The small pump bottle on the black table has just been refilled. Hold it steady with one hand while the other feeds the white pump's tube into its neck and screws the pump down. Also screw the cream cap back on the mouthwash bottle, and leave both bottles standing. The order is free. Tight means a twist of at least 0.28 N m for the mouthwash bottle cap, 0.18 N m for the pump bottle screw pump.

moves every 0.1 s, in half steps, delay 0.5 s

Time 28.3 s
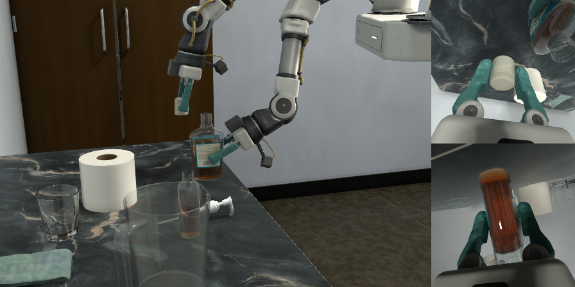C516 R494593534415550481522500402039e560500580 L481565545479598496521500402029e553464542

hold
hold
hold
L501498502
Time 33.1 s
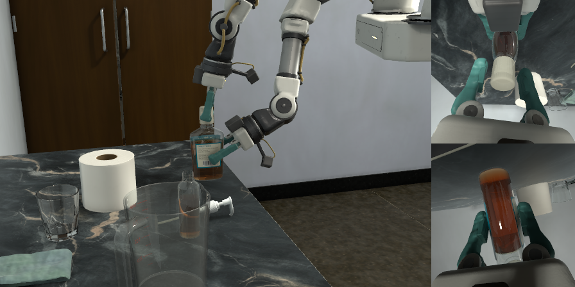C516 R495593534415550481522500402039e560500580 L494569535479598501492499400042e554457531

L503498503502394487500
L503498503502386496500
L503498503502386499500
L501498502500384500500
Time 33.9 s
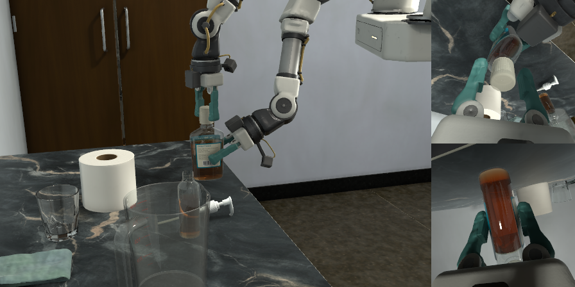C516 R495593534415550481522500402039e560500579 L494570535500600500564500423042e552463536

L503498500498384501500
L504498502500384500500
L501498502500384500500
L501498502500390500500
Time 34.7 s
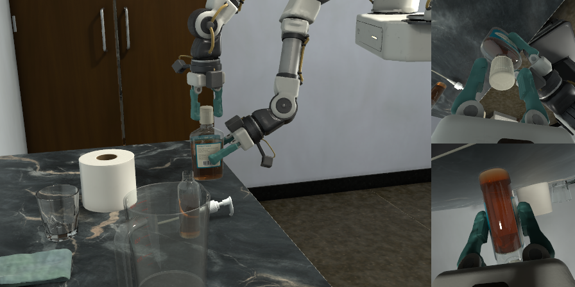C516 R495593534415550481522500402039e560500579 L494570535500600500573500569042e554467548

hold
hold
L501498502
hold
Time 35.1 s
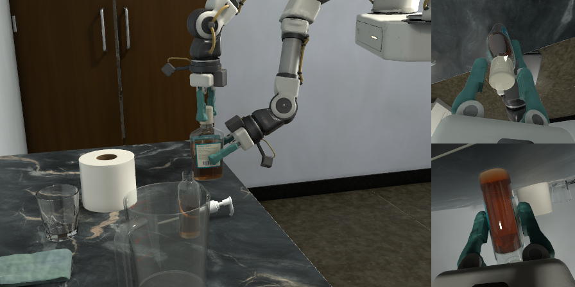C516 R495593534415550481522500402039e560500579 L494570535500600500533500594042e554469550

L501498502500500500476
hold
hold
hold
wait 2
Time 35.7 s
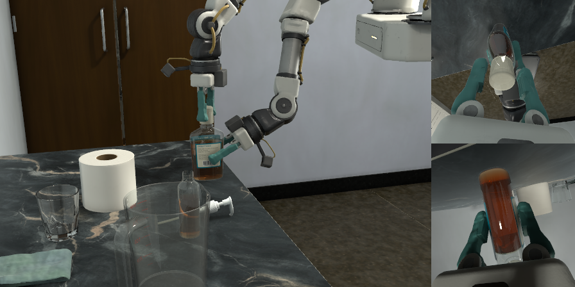C516 R495593534415550481522500402039e560500579 L494570535500600500531500595042e554469551

L503498503498506501500
L503498503498528501500
L503498500500558500500
L503498500500590500500
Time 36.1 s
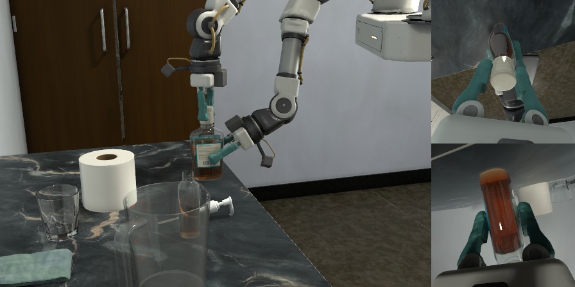C516 R495593535415550481522500402039e560500580 L494570535500600500531500595029e554469550

L503500500501610502500
L501500502501620502500
L501500502501624502500
L501500502500624500500
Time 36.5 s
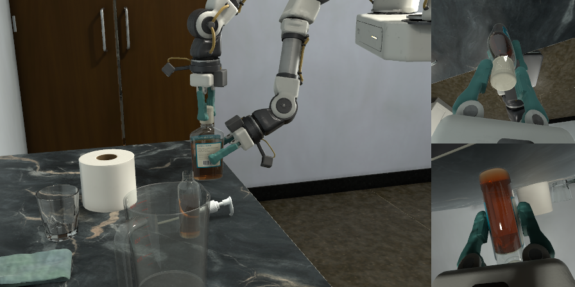C516 R495593535415550481522500402039e560500580 L494570535500600500547500588029e554468550

L501498502500624503500
L501500502501620502500
L501500502501622502500
L501500502501622502500
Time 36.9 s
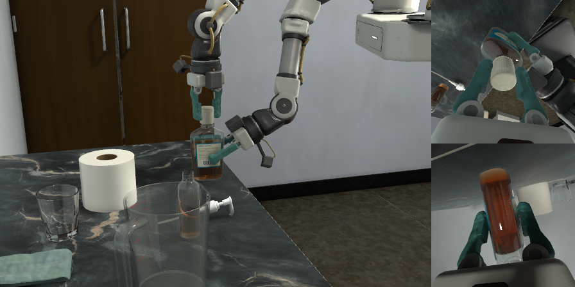C516 R495593534415550481522500402039e560500579 L494570535501600500591499542029e553467546

L501500502501624502500
L500500503503622500500
L500500503503622500500
L503500503504622502500
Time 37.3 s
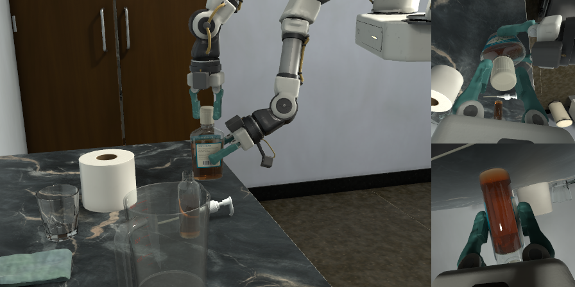C516 R495593534415550482522501402039e560500579 L494570535501600499588499453029e552465539

L503498503504620502500
L503498503504622499500
L503498503503622497500
L503498503503624497500
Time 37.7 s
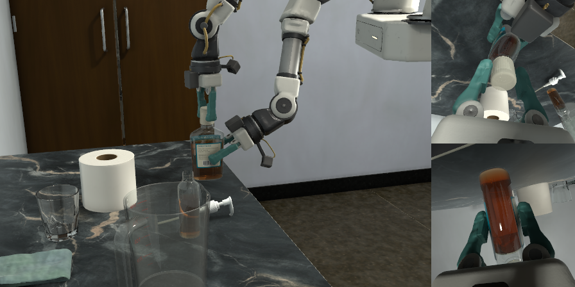C516 R495593534415550482522501402039e560500579 L494570534501600498535498406029e551464535

L504498502502622499500
L504498502502620499500
L504498502502622499500
L504498502500624497500
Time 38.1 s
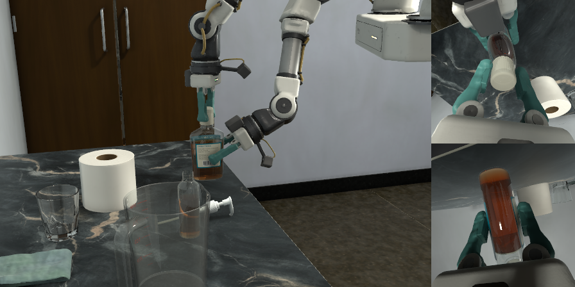C516 R495593535415550482522501402039e560500579 L494570535500600499447499415029e551463527

L504498502500622497500
L504498502500622497500
L504498502500620497500
L504500502499622498500
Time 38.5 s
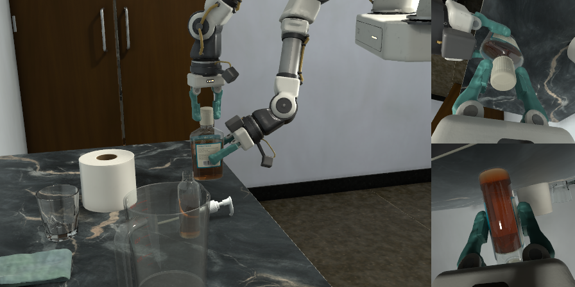C516 R495593535415550482522501402039e560500579 L494570535499600499405499470029e550463523

L503500500499624498500
L503500500499622498500
L503500500499622498500
L501500502500622500500
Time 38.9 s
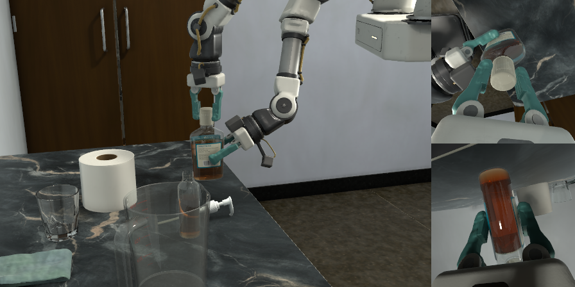C516 R495593534416550481522500402039e560500580 L494570535499600500413499549029e550465516

L501498502498610501500
L501498502498572501500
L503498500498530501500
hold
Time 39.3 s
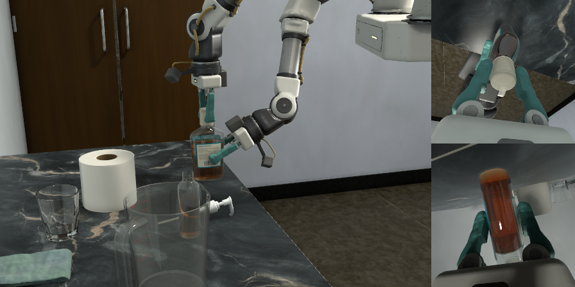C516 R495593534415550481522500402039e560500580 L494571535500600500486500599029e550468509

hold
hold
hold
L501498502498500501513
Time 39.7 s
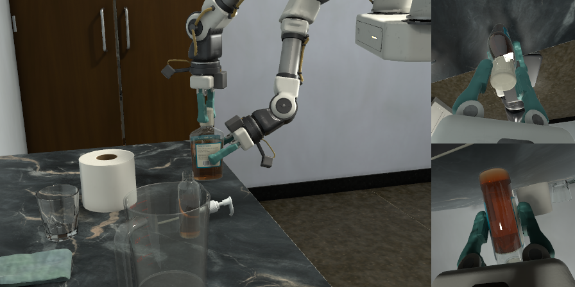C516 R495593534415550481522500402039e560500580 L494571535500600500537500593029e550470506

hold
hold
hold
L503498503500494500500
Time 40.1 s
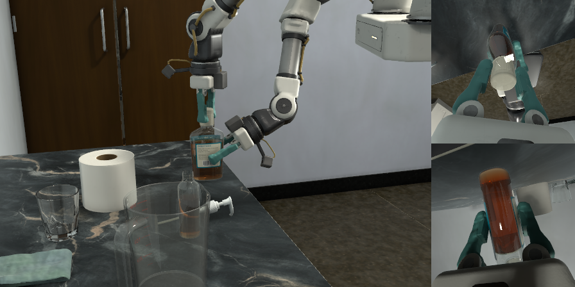C516 R495593534415550481522500402039e560500579 L494571535500600500537500593029e550470506

L503498503500474500500
L503498503500448500500
L501498502500420500500
L503498500500402500500
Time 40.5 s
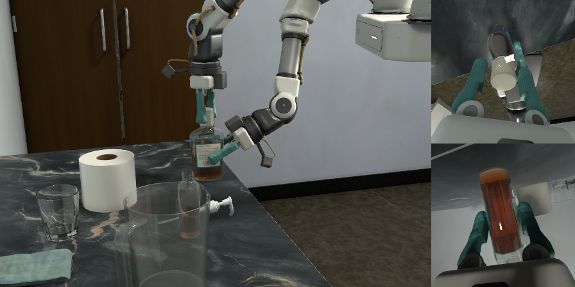C516 R495593534415550481522500402039e560500580 L494571535500600500537500593042e550470506

L501496502500394500500
L503498503500392500500
L503498503500392500500
L501498502500390500500
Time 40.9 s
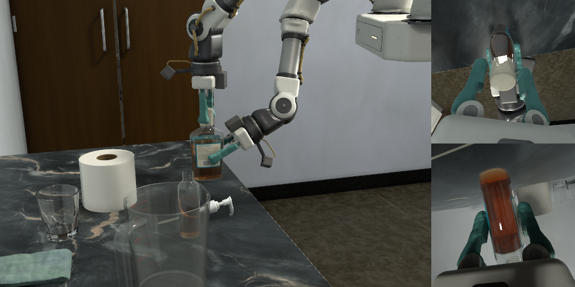C516 R495593534415550481522500402039e560500580 L494571535500600500507500600042e550469508

L503496500500392500500
L501496502498400501500
L503496503498436501500
L503498503500472500500
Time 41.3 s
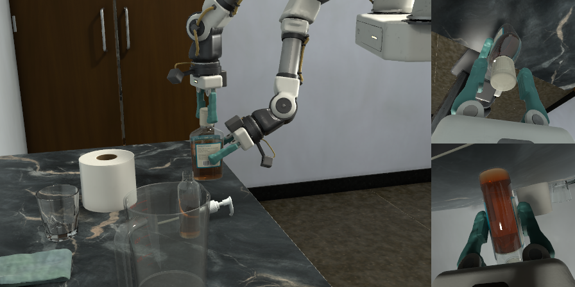C516 R495593534415550481522500402039e560500580 L494571535500600500440500580042e550467513

hold
hold
L501498502500502500476
hold
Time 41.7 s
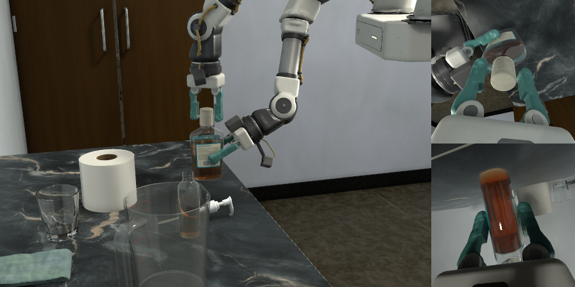C516 R495593534415550481522500402039e560500580 L494571535500600500404500529042e550465517

hold
hold
hold
hold
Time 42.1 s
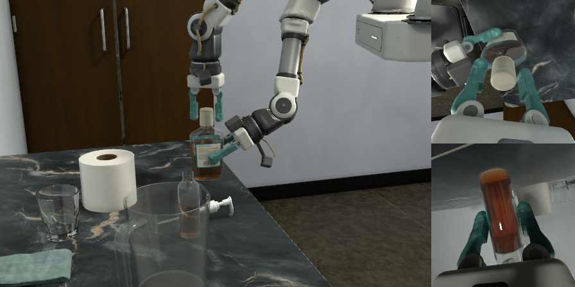C516 R495593534415550481522500402039e560500580 L494571535500600500404500527042e550465517

hold
L504498502500516500500
L504498502500540500500
L504498502500570500500
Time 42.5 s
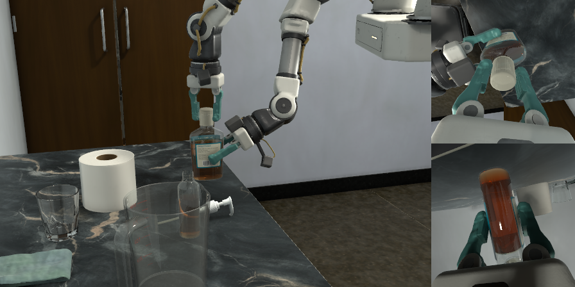C516 R495593534415550481522500402039e560500580 L494571535500600500404500528030e550465517

L503498500499594498500
L501498502499610498500
L501498502500612500500
L501498502500606500500
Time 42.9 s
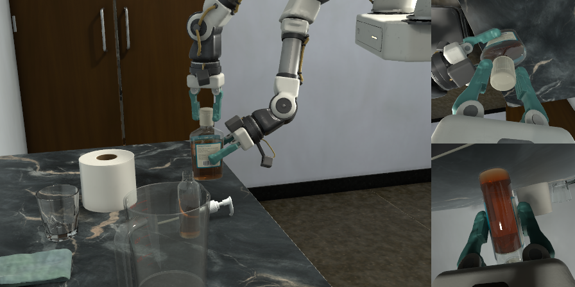C516 R495593534415550481522500402039e560500580 L494571535500600500406500534030e550465517

L503498500500592503500
L501498502500576503500
L501498502500560500500
L503498503500546500500
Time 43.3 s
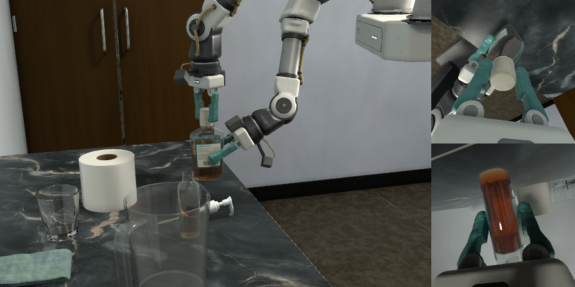C516 R495593534415550481522500402039e560500580 L494571535501600500444500583030e550467513

L501498502500536500500
L504498502501528502500
L501498502500522500500
L503498503500514500500
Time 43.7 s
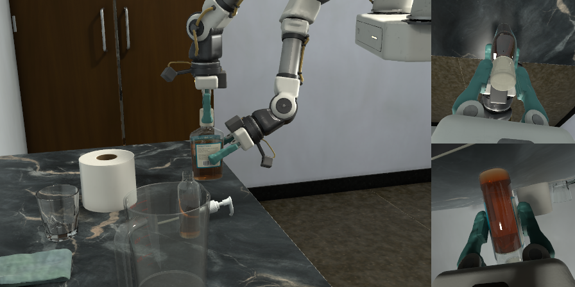C516 R495593534415550482521500402039e560500579 L494571535500600500503500600030e550469509

hold
hold
hold
L503498500
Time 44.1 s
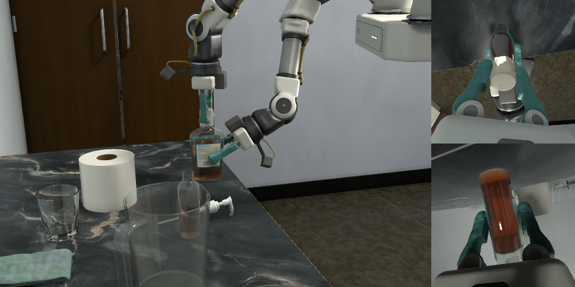C516 R495593534415550482521501402039e560500579 L494571535500600500521500598030e550470508

hold
L504498499
hold
hold
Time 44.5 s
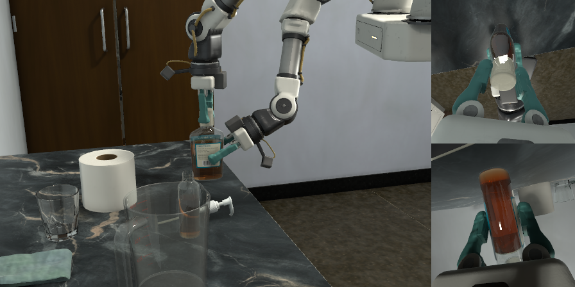C516 R495593535415550483520501402039e560500579 L494571535500600500524500597030e550470507

hold
R501498502497496500533 L503498500498504501533
hold
hold
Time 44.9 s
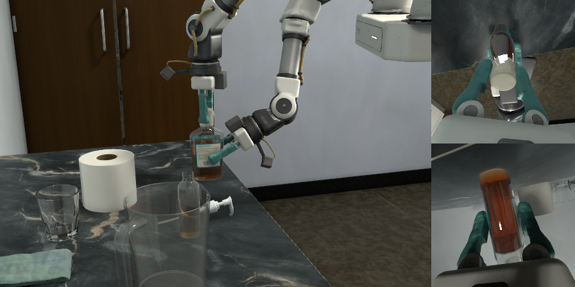C516 R495593534415550483520501402039e560500579 L494571535500600500524500597030e550470507

L503498500500504500500
hold
R503496500500498500500
hold
